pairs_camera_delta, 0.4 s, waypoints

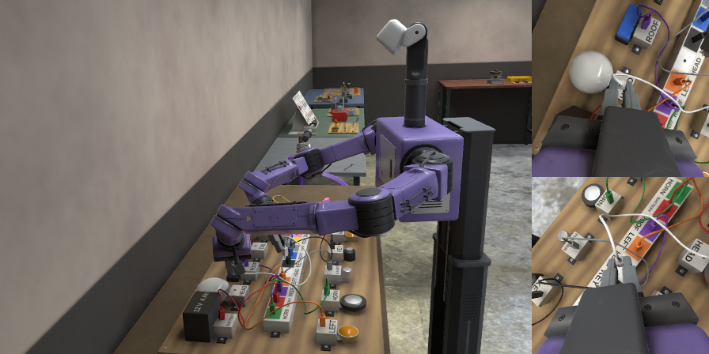R 48 204 1471, 42 85 -31, -82 20 -53, 12. L -88 245 1363, 0 65 76, 100 -6 6, 12. Base. Camera 749, -4 -96 -29

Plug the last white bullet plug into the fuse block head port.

R: position x=+0 y=+7 z=+2 rotation rx=+0.0 ry=+0.0 rz=+0.1 grip=-12 | L: position x=+1 y=+7 z=+3 grip=-12 | base forward=+0 left=+0 turn_left=+0.0
